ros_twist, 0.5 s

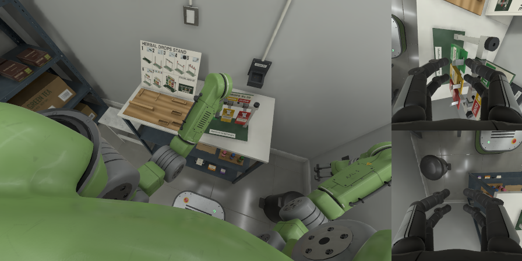R 400 -465 150, 0 0 -100, 0 100 0, 25, tips 18 -20 147, 18 20 147, -18 21 147, -18 -20 146. L 544 80 224, 36 4 -93, 92 17 36, 30, tips 18 23 146, 18 -23 147, -18 -23 147, -18 23 147. Base. Head 19 61. Camera 95 20 798, 46 16 -87, 33 -94 0

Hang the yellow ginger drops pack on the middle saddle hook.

right_twist: {linear: {x: 0.000, y: 0.000, z: 0.000}, angular: {x: 0.00, y: 0.00, z: 0.00}}
right_gripper: {position: 0.025}
right_thumb: {thumb_x: 0.000, thumb_y: 0.000, thumb_z: 0.000}
right_index: {index_x: 0.000, index_y: 0.000, index_z: 0.000}
right_middle: {middle_x: 0.000, middle_y: 0.000, middle_z: 0.000}
right_ring: {ring_x: 0.000, ring_y: 0.000, ring_z: 0.000}
left_twist: {linear: {x: -0.075, y: 0.203, z: -0.034}, angular: {x: -0.08, y: 0.08, z: 0.43}}
left_gripper: {position: 0.030}
left_thumb: {thumb_x: 0.000, thumb_y: 0.000, thumb_z: 0.000}
left_index: {index_x: 0.000, index_y: 0.000, index_z: 0.000}
left_middle: {middle_x: 0.000, middle_y: 0.000, middle_z: 0.000}
left_ring: {ring_x: 0.000, ring_y: 0.000, ring_z: 0.000}
cmd_vel: {linear: {x: 0.000, y: 0.000}, angular: {z: 0.000}}
head: {pan: 0.00, tilt: 0.00}
